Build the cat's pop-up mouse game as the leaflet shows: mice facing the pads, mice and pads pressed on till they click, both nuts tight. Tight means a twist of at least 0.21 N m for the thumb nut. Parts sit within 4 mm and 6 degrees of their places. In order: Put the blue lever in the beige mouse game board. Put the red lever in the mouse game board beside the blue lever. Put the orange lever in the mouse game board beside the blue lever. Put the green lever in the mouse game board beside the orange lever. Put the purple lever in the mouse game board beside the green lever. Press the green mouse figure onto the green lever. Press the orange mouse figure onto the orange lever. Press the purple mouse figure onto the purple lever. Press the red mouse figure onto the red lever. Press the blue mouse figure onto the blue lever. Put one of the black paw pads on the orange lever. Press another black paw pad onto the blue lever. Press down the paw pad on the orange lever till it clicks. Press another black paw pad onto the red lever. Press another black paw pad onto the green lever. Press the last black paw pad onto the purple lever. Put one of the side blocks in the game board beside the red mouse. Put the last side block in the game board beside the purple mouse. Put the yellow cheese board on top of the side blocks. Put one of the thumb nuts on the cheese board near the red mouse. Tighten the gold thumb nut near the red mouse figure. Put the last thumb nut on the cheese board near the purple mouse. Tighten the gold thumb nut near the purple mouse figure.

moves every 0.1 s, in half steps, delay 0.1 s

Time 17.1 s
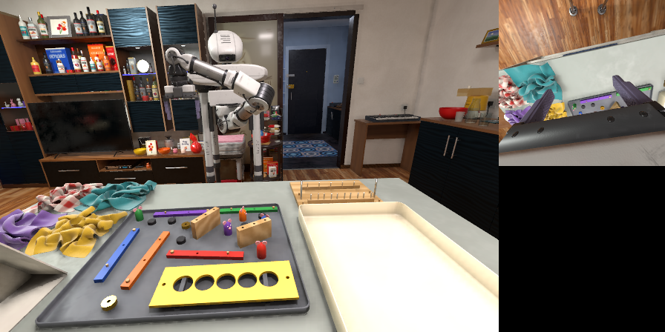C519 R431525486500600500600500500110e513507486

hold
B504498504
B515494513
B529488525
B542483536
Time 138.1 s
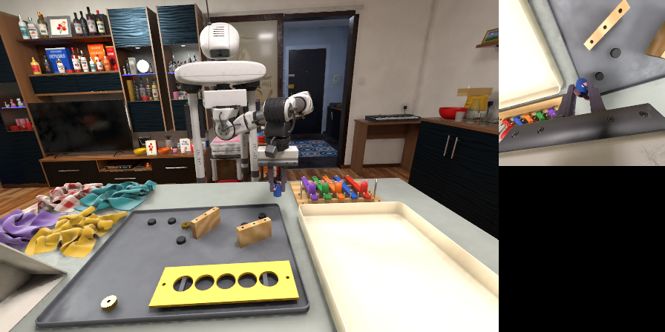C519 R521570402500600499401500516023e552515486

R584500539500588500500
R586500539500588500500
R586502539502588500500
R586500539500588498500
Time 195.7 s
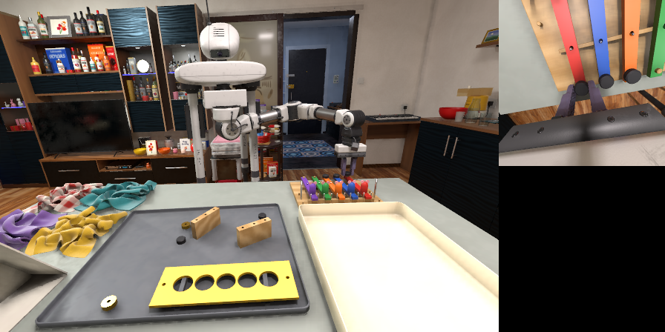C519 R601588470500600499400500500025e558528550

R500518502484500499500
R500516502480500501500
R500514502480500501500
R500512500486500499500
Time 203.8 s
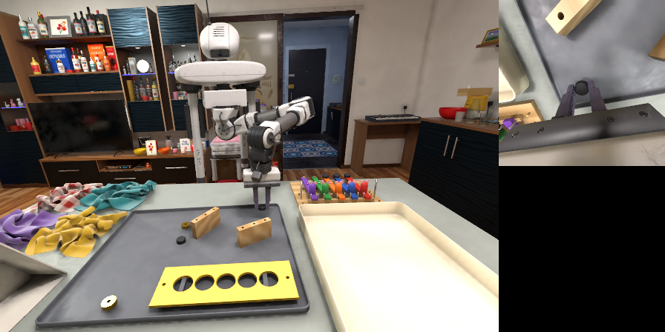C519 R507588410500600499400500496025e555520487

R536422536
R559450557500502500500
R574476574
R580492579
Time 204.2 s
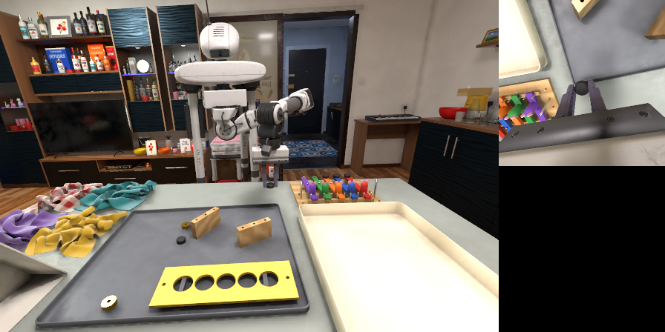C519 R517574420500600499400500497025e556513499

R580500581502502500500
R578502580e510518603
R578500580500502500500
R580500579500502500500
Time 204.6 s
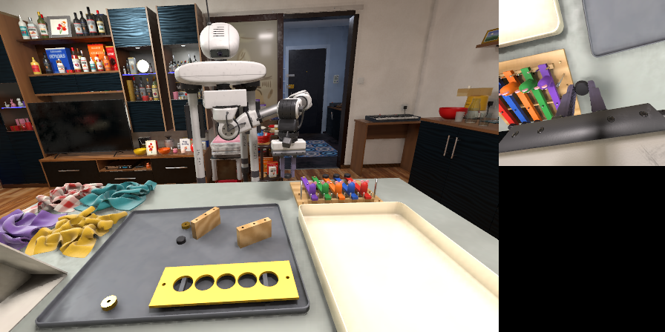C519 R534574437500600499400500498025e559515522

R580500579502502500500
R580500579502502500500
R580502581
R580506581500502500500
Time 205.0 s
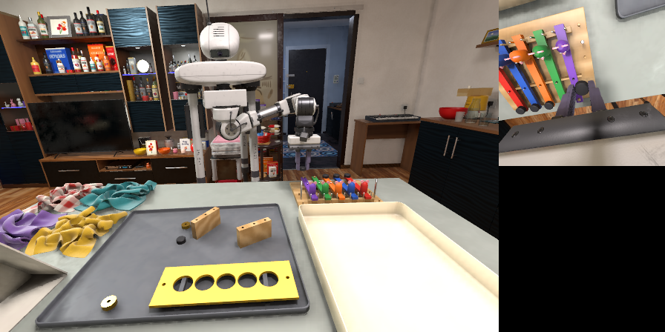C519 R551573455500600499400500500025e557519543

R570518570
R557534557
R538544538
R521544519500502498500
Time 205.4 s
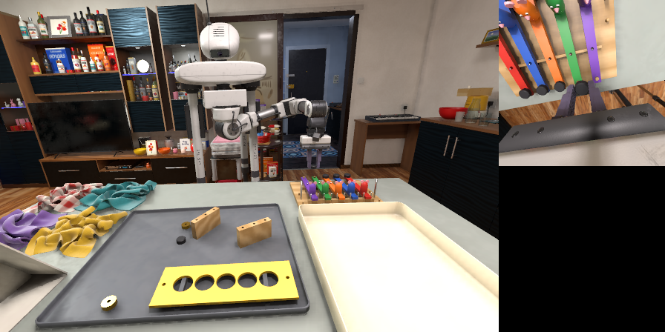C519 R565579469499600499400499501025e553524558

R506536506
R500524500
R500512500
hold
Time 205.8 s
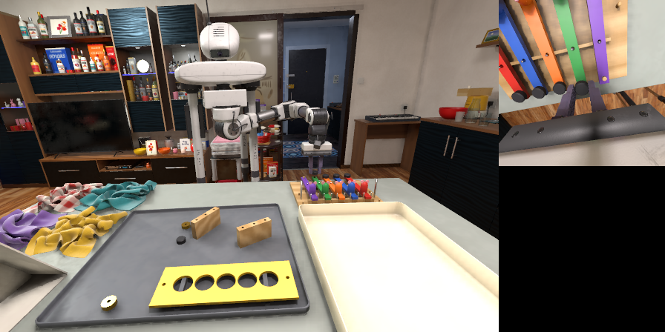C519 R567585471500600499400500501025e553527561

hold
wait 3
R500508500
R500514502
R500516502
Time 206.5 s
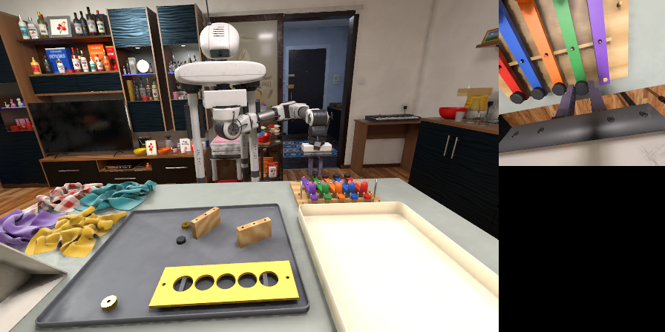C519 R567587471500600499400500501025e553528561

R500514502
R500516502492500500500
R500516504482500501500
R500514504478500501500
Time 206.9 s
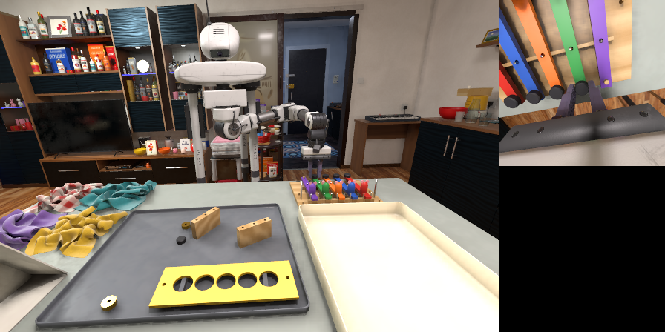C519 R567590471500600495400500501025e553530562

R500514502480500499500
R500514500
R500512498496500502500
R500512498500500502500
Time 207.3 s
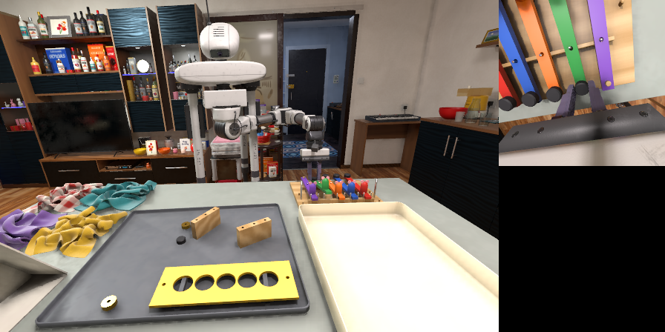C519 R567592471501599484400501501025e549537570

R500516498
hold
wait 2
R500510498
R500504498502500500514
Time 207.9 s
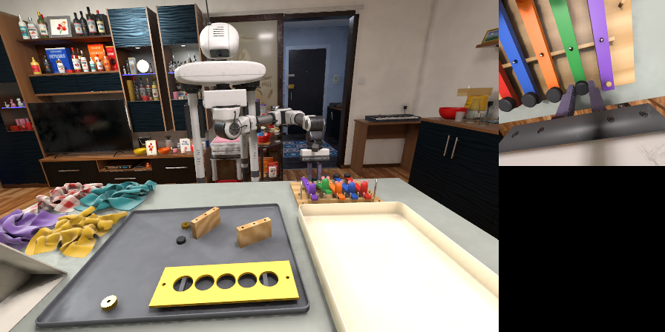C519 R567593471500599483400500501025e549537570

R500502498502500500511
hold
hold
hold
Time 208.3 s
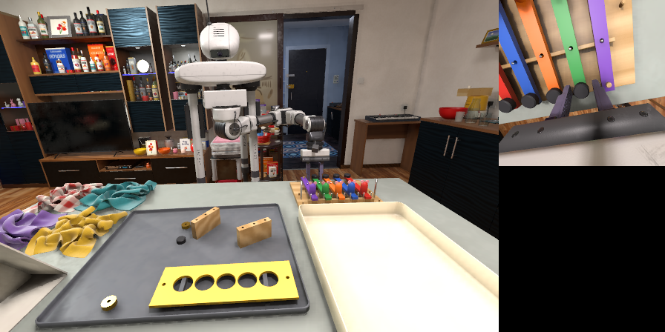C519 R567593471500599484400500501039e549537569

hold
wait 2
R500482500
R500462500
R498440498
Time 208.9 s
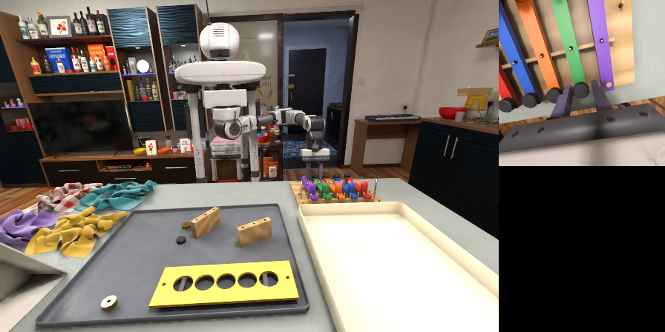C519 R567591471500599484400500501036e549536569

R488426491500500500505
R458434468
R425452444
R406474429502502500500
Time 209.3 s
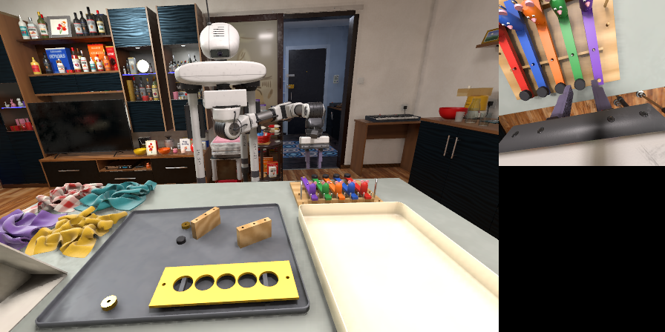C519 R563578468500599484400500501036e550528566

R400490426504502500497
R398498424504502500500
R398500424504504500500e530480395
R398500424502504500507e522478389
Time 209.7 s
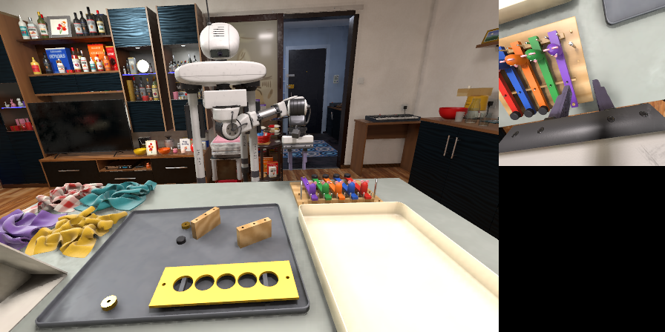C519 R542574452500599486400501502041e556521549

R400500426502502500500e513474383
R400500426504502500500
R400500424504504500500
R398502424502504500500
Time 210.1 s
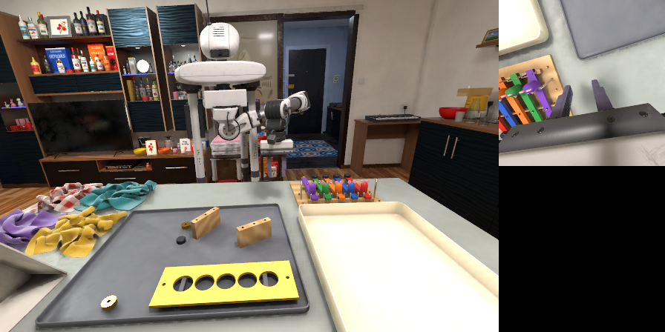C519 R520574436500599489400501505038e560515523

R398500424502502500500
R400500426502502500500
R400500424502504500500e463520370
R398500424504504500500e455532369
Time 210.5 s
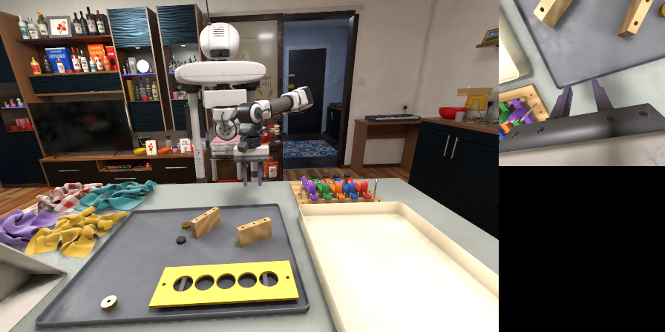C519 R498574419501600492400501507038e554511495

R398502424
R400502426502502500500
R400500426502504500500
R400502424502504500500
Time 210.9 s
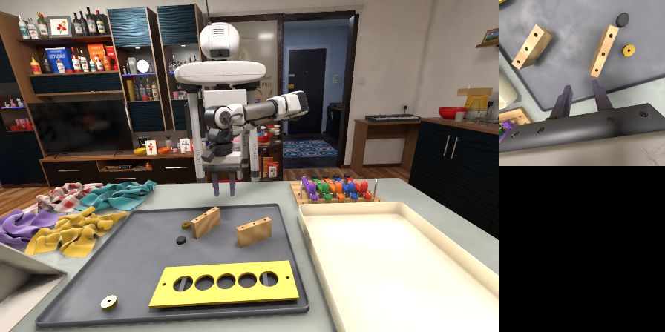C519 R476574403500600495400501509038e542515468

R402504424502504500500
R415512435502504500500
R433520448502502500500
R456530466502502500500
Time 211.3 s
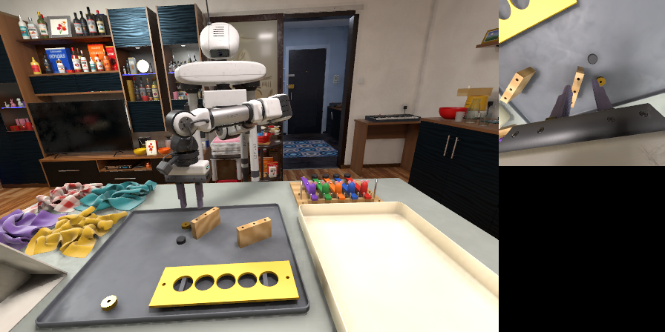C519 R455575387500600497401500512038e523516449

R475534479502502500500
R489528489
R496518496500502500500
R500510500
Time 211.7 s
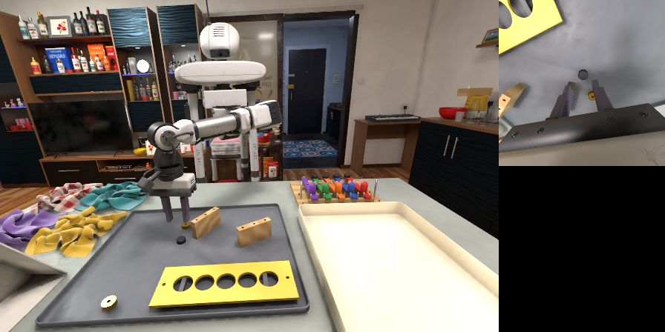C519 R448581382500600499401500513038e515521443

hold
hold
hold
hold
R498516502
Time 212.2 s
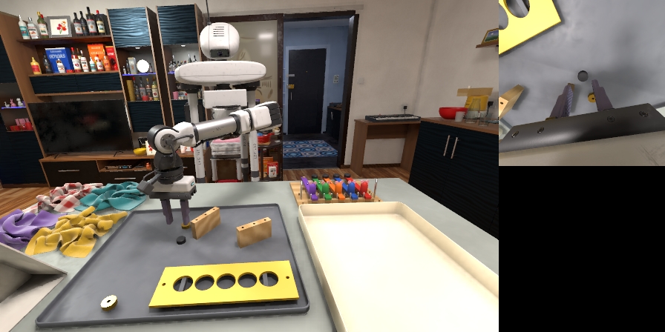C519 R448583382500600499401500513038e515521443

R496532504
R498542504
R498542500500500502500
R500544500
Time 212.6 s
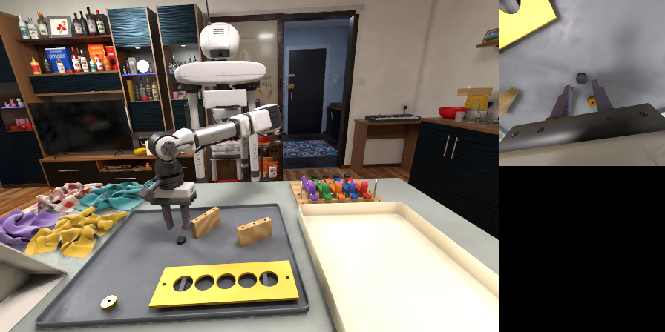C519 R447588382500600499401500514038e515524442

R500544500
R500534500
R500522500
R500510500
